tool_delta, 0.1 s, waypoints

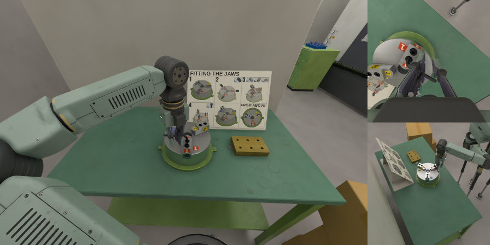R -30 366 353, 0 100 -1, -85 0 -52, 17. Base. Camera 529, 0 63 78, 100 0 0

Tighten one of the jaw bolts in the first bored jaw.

R450461500499500477500 B499499500
